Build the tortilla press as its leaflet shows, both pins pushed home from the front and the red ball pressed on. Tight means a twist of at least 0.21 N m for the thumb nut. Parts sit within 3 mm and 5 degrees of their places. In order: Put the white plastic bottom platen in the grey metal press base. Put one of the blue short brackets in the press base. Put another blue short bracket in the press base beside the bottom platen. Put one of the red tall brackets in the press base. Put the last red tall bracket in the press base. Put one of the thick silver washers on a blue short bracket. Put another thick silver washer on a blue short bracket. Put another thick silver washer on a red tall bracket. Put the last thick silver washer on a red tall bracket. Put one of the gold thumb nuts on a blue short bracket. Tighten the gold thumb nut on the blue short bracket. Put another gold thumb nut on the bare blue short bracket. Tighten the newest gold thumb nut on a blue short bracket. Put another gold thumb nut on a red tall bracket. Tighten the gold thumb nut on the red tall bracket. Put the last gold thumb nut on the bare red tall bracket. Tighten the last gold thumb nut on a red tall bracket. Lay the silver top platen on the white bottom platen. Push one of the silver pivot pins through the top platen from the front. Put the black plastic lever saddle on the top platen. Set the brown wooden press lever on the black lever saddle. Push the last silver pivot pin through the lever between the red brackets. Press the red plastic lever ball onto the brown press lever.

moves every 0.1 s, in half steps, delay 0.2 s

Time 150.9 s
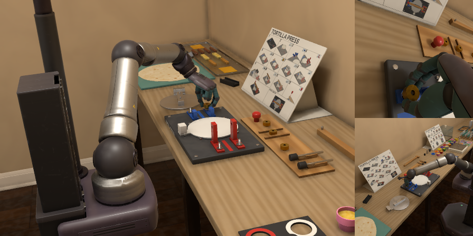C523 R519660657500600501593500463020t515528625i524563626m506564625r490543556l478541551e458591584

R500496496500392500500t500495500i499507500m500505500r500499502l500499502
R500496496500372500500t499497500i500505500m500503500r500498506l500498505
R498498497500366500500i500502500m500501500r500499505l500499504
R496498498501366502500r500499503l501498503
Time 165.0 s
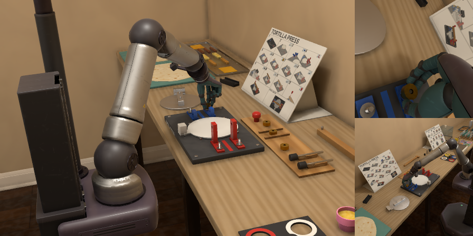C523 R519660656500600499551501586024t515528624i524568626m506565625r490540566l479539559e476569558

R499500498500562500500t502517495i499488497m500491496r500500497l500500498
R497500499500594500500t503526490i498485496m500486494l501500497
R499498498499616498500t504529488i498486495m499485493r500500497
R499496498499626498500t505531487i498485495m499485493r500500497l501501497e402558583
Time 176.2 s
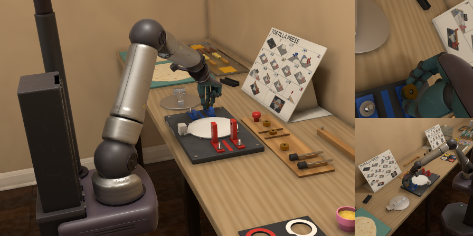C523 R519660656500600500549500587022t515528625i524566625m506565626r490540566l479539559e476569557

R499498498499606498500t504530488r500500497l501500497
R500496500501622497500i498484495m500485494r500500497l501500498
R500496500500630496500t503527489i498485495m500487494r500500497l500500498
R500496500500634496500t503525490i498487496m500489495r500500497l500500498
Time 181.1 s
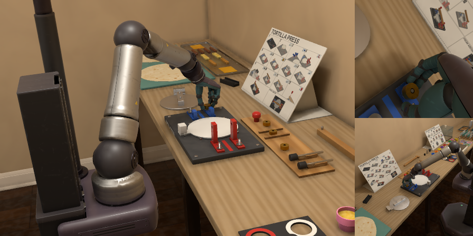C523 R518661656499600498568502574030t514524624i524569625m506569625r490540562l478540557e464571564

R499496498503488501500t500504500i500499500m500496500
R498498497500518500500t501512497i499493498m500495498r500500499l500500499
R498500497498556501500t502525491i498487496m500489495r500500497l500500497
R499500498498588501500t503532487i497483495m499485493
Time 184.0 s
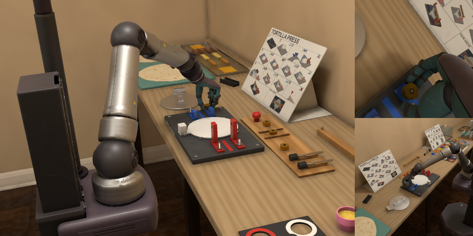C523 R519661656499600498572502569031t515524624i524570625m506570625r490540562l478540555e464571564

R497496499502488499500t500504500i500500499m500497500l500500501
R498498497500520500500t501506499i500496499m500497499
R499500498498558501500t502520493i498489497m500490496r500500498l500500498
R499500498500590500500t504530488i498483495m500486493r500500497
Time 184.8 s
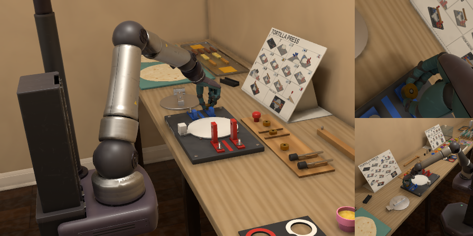C523 R519661656499600499581502559018t515530624i524564625m506563624r490540563l479539557e460572566

R500496500498634497500t504525490i498488496m499490496r500500497l500500498
R501496497499624498500t503518494i499492497m500493497r500500498
R501496497499588498500t501505499i499498500m500498500r500500501l500501500
R502496496500540500500t501499500i500502500m500501500l500500501
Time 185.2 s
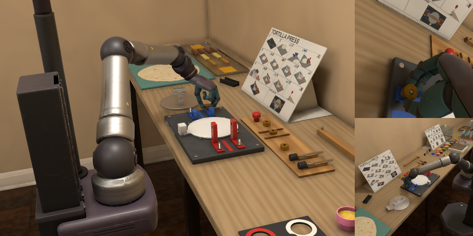C523 R518661656499600500599501485018t514530624i524564625m506562624r490540560l479540554e450587581

R502496496500472500500t501497500i500504500m500503500
R502496496500418500500t501497500i500504500m500504499
R500496496500384500500i500502500
R498498497500372500500
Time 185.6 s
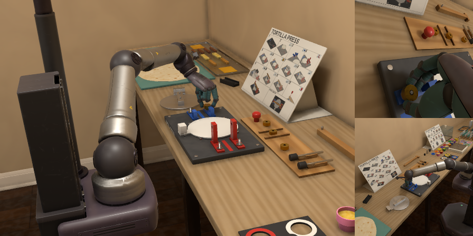C523 R519661656500600500589500454024t513526624i524566625m506564625r491540561l479540555e453596587

R496500498500368500500
R498500497501368502500r500500501l501500501
R498500497503374501500i500501500m500501501
R499498498503382501500t501502500i500500501m501500501r499500505l500499505
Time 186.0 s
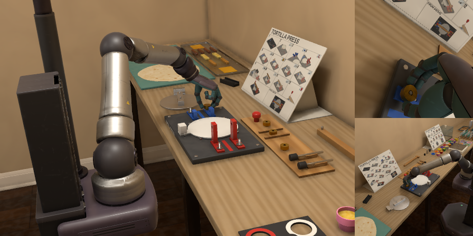C523 R519661656499600499597501524028t514525624i524568625m506567624r491540561l479540555e452579574

R499494498503408498500t501504500i500497500m501497501
R500492500503438498500i500496500
Rt500504500i500495500m500496500r500500501
R499496498501494502500t501500500i500499500m500499500
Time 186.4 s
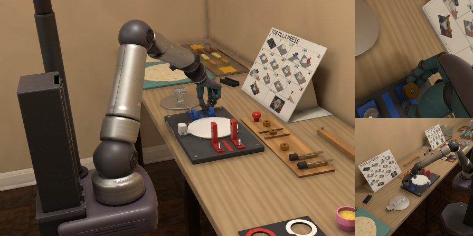C523 R519661656500600499559501581026t515526624i524568625m506567625r490540565l479539559e470570561

R498498497501528502500t502516496i499493498m499493497r500500498l501500498
R498500497501564502500t503530489i498486495m499486494r500500497
R498500497500596500500t504534486i497483494m499484493l501500497
R499498498499616498500i497482494m499484493r500500497l501500497
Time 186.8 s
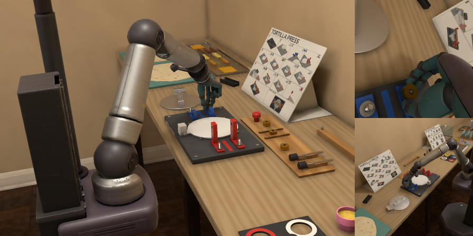C523 R519661656500600499552501585022t515528624i524565625m506565625r490540566l479539559e474569559

R500496500499628498500t505530488i497483495r500500497
R500496500498632497500t504527489i498485495m500488495r500500497l500500498
R500496500498634497500t504525491i498487496m501490496r500500497l500500498
R500496500498634497500t503521493i499490497m501492497l500500498
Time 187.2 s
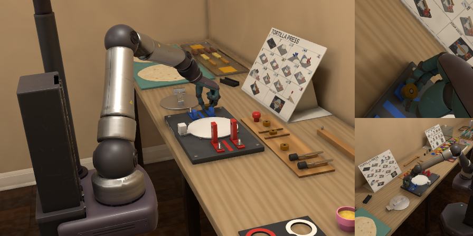C523 R519661656498600500592502540018t514530624i524564625m505562624r490540562l479539556e454575571

R501496497499618498500t503517494i499492497m500494497r500501497l500501498
R501498497499576498500t504514496i499493498m500495498l500501498
Rt504512496i499495498m500495498
R501496497500510500500t505514496i499494498r500501499l500501499
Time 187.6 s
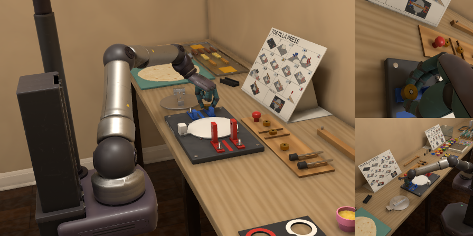C523 R518661656499600500591500458019t513529624i524564625m506563625r490540558l478540553e453597587

Rt504518495i499492498m500493498l500501499
Rt504521494i498490498m499492497r500501499
R503496498500502500500t502513497i499494499m500495498
R503498498500508500500t500502499i500499499m500499499r500499500
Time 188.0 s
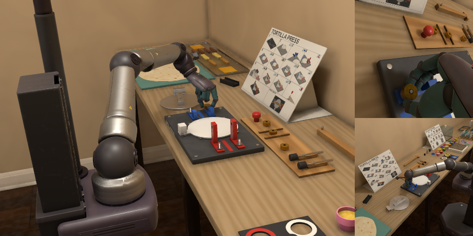C523 R518661656499600499587500450019t514529624i524565625m507563625r490541557l478541552e454598588

R503498498502496499500t500498500i500502500m500502500r500499501l500499501
R503498498502456499500t500496500i500504500m500504500
R502496496500412500500t501497500i500504500m500504500
R500496496500382500500i500502500
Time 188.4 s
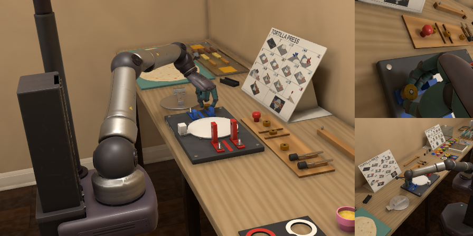C523 R518661656500600500586500449022t513527624i524565625m506564625r490541557l478541551e454599589

R499498494500370500500
R498500497502366499500m500502500
R498500497501368502500r500500502l501500502
R496498498503376501500i500501500r500500503
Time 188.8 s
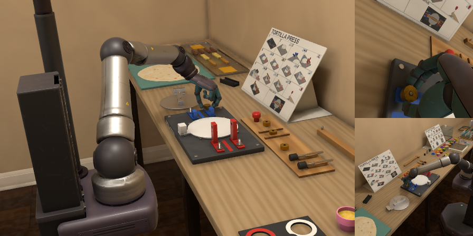C523 R519661656499600499600501505029t514524624i524569625m506568625r490540557l478540552e450583578

R499496498503384501500t501503500i500496500m500497500r500500508l501499507
R499494498503410498500t501504500i500495500m500495500
R502492499503440498500t501504500i500497500
Rt500504500i500501499m500496500
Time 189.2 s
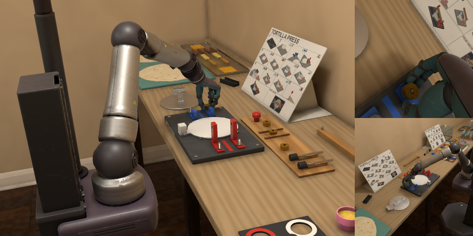C523 R518662656499600498569502572029t514525624i524568626m506569625r490540561l479540555e465571564

R499496498501496502500t501503499i499496499m500499499
R498500497501532502500t502517495i498489497m500492497r500500498l500500498
R499500498501570502500t503530488i497482495m499486493r500500497
R498498497500600500500t503527490i498485496m499487495l501500497
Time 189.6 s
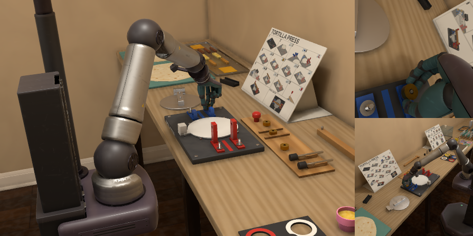C523 R519661656500600499549500587023t515528624i524566625m506565625r490540566l479539560e475569558

R499496498499618498500m499489495r500500497
R499496498499628498500t504527489i498485495m500488495r500500497l501501497
R499496498498632497500
R499496498498634497500t504524491i498487495m500491496r500500497l500500498
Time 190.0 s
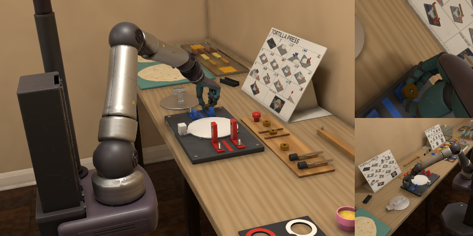C523 R519661656498600500584502554018t514530624i524564625m506563624r490540563l479539557e458573568

R502496499498634497500t504521493i498489497m499492497l500500498
R501496497499616498500t502512496i499494498m500496498r500500499l500500499
R501498497499578498500t501502500i500499500m500499500r500500501l500500501
R501498497500520500500t501499500i500502500m501502500
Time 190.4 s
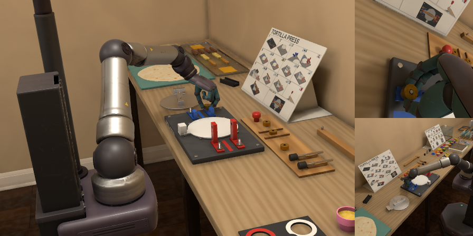C523 R518661656499600500598501479018t513529624i524563625m506563624r491540559l479540554e449590583

R502496496500456500500t501497500i500504500m500504500
R501496497501408502500t501497500i500505500m500504500
R500498496500382500500m500503500
R497500495500372500500
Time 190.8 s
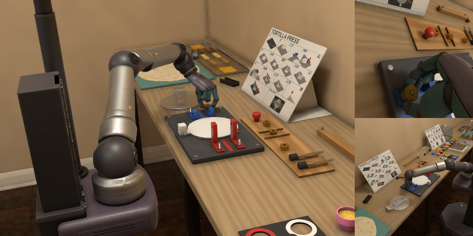C523 R519661656500600500590500457024t512526624i524565625m507565625r491540560l479540555e452596587

R498500497500368500500t501500500i500501500m500501500r500500502l500500502
R496500498500370500500m500501500r500501503l500499503
R499498498502376499500t501500500m500502500r499501503l500499504
R499498498503386501500t501505500i499495500m500496500r499500504l500500503
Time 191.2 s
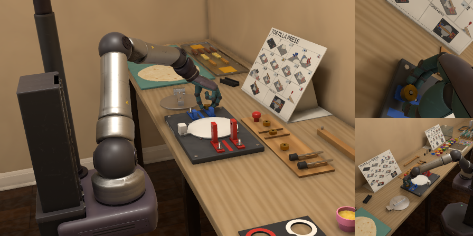C523 R519661656499600499593501536029t514524624i524569625m507568625r491540561l479540556e455575570

R501494497504414500500
R501492497504444500500i500495500
Rt500501500i500501499m500496500
R497494499501498502500t501512497i499493498m499495498r500500499l501500499
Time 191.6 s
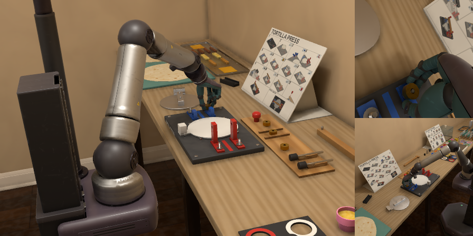C523 R519662656500600499558501581024t515527624i524567626m507566625r490540565l478539559e470570561

R499498498499536503500t503526491i498486496m499489495r500500497l501500497
R499500498498572501500t503527490i498485496m499488494
R499498498499602498500t503524491i498487496m500489495r500500497
R499496498501620497500r500500497l501500498
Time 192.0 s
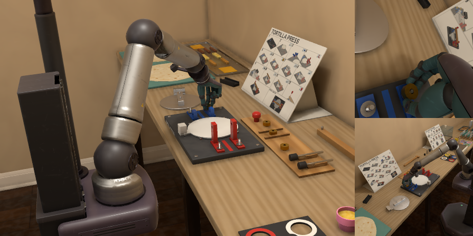C523 R519661656499600499553501585020t515530624i524565625m506564625r490540565l479539558e473569560

R501496497501628497500t504525491l501501498
R501496497500632496500t505526490i497487496m500488495r500500497l500501498
R501496497498634497500r500501497l500500498
R502496496499634498500t505524491i498488497m499489496l500500498
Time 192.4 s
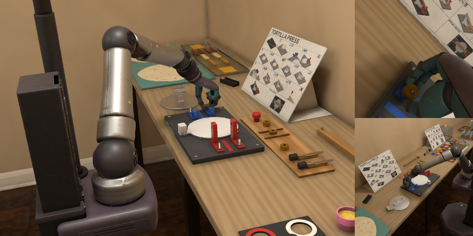C523 R518661656498600500594501535019t513530624i524564625m506564624r490540561l479540555e452577572

R501496495499610498500t505523492i498489497m499490496r500501497l500501498
R501496495497568499500t506521493i498490497l500501498
Rt507519494i498492497m500492497r500501498
Rt507517494i498493497m500493497r500501499l500501499
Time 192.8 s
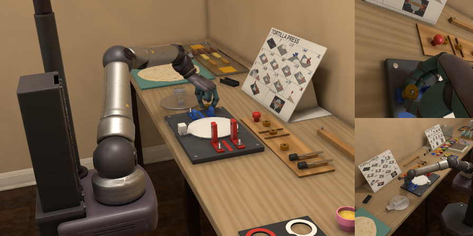C523 R518661656500600501592500461018t512530624i524563625m506564625r490541558l478540553e450595586

Rt507515495m500494497r500502499
Ri498493498m500495498
R498498497500500500500t506516495
hold
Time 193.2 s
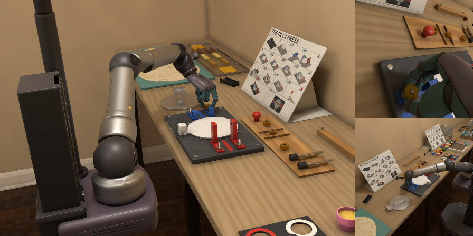C523 R518661656500600500587500450019t513530624i524564625m506563624r490542556l478542551e453599589

hold
hold
R498498497
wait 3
R501496495500506500500t504511497i498494498m500496498
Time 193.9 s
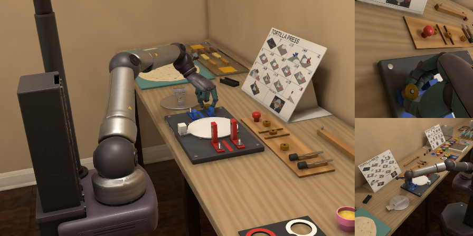C523 R518661656500600499587500450019t514530623i524564625m506564625r490543556l478542551e453599589

R503496494501504502500t501503499i499498499m500499499
R504496495501470502500t500499500i500501500m500501500
R504496495501424502500t500497500i500504500m500504500
R500496496500388500500t500498500
R499498494502372499500i500503500
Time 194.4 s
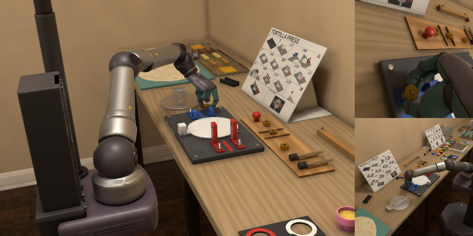C523 R519661656499600500590501457023t513527624i524565625m505565624r490543556l478542551e453598588

R498498497502368499500i500502500
R496500498502366499500
R497500499502372499500t501499500m500501500r500499502l500500502
R497498499503380501500r500498506l501498505
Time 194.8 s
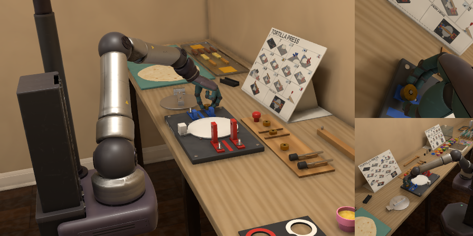C523 R519661656499600499596501529028t513525624i524569625m505568624r490543556l478542551e450580576

R499494498503402501500t502504501i500496501m501497501r500497510l501497508
R499492498504430500500t501503501
R499492498t501504500i500495500
R497494499502488499500t500503499i499496499
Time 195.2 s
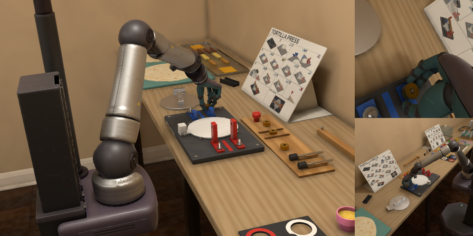C523 R519662656499600499557502582026t515526624i524568626m506567625r490540564l479539557e468570562

R497498499500520500500t501512497i498492498m500495498r500501498l500500499
R499500498500556500500t502520493i498488496m499491496r500500497l501500497
R499500498500588500500t503525491i498485495m499488495r500500497
R499498498500610500500t504525490r500500497l501501497
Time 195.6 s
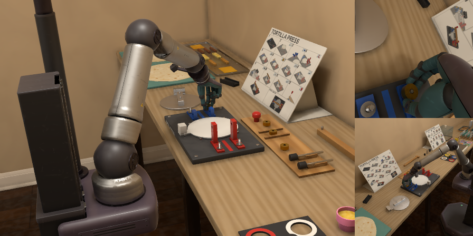C523 R519661656500600499554501584020t514530624i524566626m506565625r490540565l479539559e473569559

R501496497499622498500t506525490i497485495r500500497
R501494497501630497500t509524491i497486496r500500497l500500498
R501494497500634496500t510522492i497488496m500491496r500500497l500500498
R501494497498634497500t510521492i498489496l500500498
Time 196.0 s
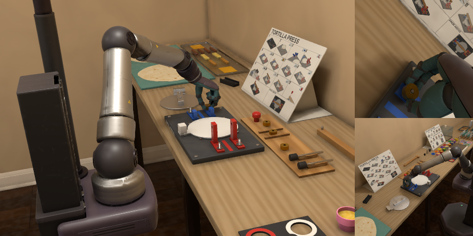C523 R518662656498600500593502536016t510532623i524564625m506563624r490540561l479540555e454575571

R500496500499628498500t509515496i498492498m500495498
R500496500499594498500t504505499i499497499m500499500r500500501l500500501
R501496497500548500500t503498501i499501500m500503501
R500496500500478500500t504496501i500504500m500506501
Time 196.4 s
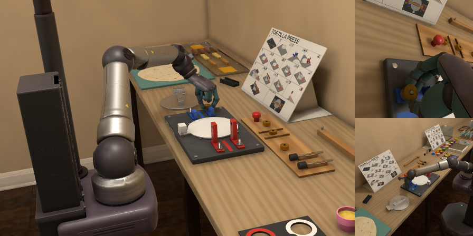C523 R519661656500600500592500461014t505533622i524563625m506560623r491540559l479540553e449593585

R502496499499422503500t505494501i500506500m500507501
R501498497499384503500m500504500
R500498496500372500500t503498500i500502500
R498500497500368500500
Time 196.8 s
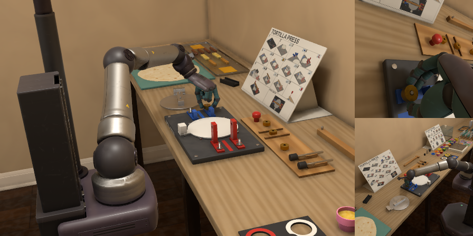C523 R519661656500600500597500474025t508527623i524568625m506567624r491540560l479540554e450594586

R498500497500368500500t501499500r500500501l500500501
R498500497501374502500t503498501i500500501m500501501r500500503l500500502
R501498497503382501500t506499501r500500504l500499505
R499494498504406500500t505504501i500495500m500497501r499500505
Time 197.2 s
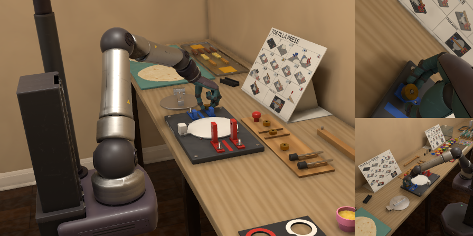C523 R519662656499600498587502549027t510526623i524569625m506568624r491540561l478540555e452576572

R500492500504434500500i500493499m500496500
Rt501505500m500495500
R499496498503490501500t500503499i499497499m500499499
R498498497500524500500t501514496i499493498m500495498r500501498l501501498
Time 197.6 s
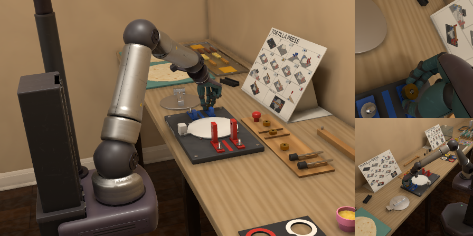C523 R519661656500600499551501586022t515528625i524566626m506565625r490540566l478539560e472569560

R498500497500560500500t502521493i498489497m500492496r500500497
R498498497500590500500t502519494l501501497
R501498497499612498500t504520493i498488496m500491496r500500497
R502496496499624498500t508522493i498488496m500489496r500500497l501500498
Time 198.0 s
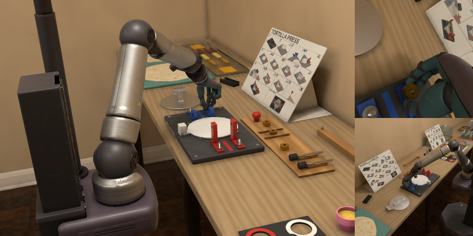C523 R519662656499600499565501576018t512531624i524564625m506564624r490540564l479540558e469570562

R501496497499632498500t511523492i497487496m499487495r500500497l500500498
R501494497500634496500t513523492m499489496r500500497l500500498
R501496497498634497500t514522493i497488497m499491497l500500498
R497496502499622498500t514519494i498490497m500498500r500501497l500501498
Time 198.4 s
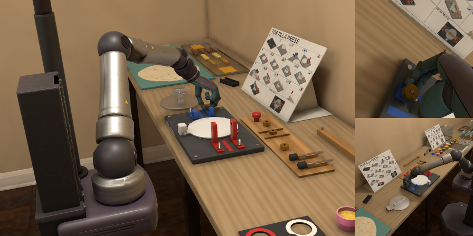C523 R519662656499600499599501514015t508531623i524563625m506560623r490540561l479540555e449580575

R498498501500584500500t515515495i498492497m500501500l500501498
R500498500500544500500t515510498i498494498m501502501r500501498l500501498
Rt514505499i499495498m500504501r500501498l500501498
Rt512502500i499496499m500503501
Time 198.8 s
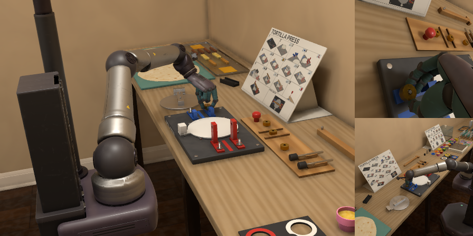C523 R518661655500600499588500452012t507534622i524563625m506559623r490541558l478541552e451597588

Rt511501501r500502499
R499500498500500500500t511503500i499495499r500501500l501500501
Rt511504500
hold
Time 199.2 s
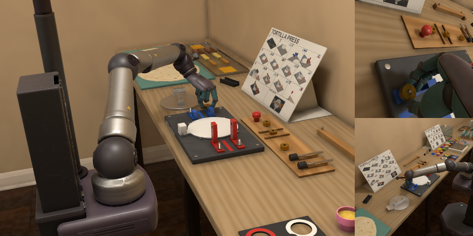C523 R518661655500600499586499449016t508531623i524564625m506562624r490542556l478542551e452600589

hold
hold
R499498498500500500500
hold
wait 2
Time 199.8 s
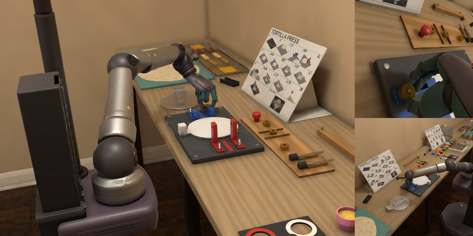C523 R518661655501600498586498449016t510532623i524564626m506562624r490542556l479542552e452600589

R499498498500500500500
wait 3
R504498502504504502500t507503500i499495499m500499500
R506498506505500504500t503501500i500498500
R507498508505462504500t500499500i500501500m500501500
R506498506504416502500t501497500i500503500m500504500
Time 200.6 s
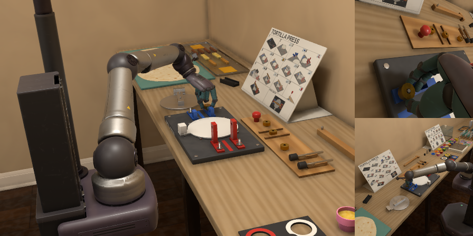C523 R518661655501600498586498449016t510532623i524564626m506562624r490542556l479542552e452600589

R503498501503380501500t503496500i500505500m500506500
R498498497503366501500t506495501i500505500m500507501r500499504l500498502
R497500495500362500500t507496501m500504501l500498503
R498500497502366499500m500502501r500497504l501497504
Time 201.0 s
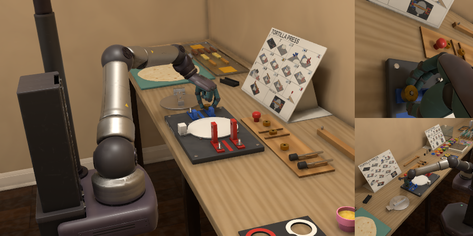C523 R519661656499600500599501484024t508527624i524567626m506565624r490542556l479542552e448589583

R498498497502402499500t502499500r500499505l501499505
R499494498503446498500
Ri500499500r500501503
R497498499t500505500i500493500m500495500r500500502l500500502
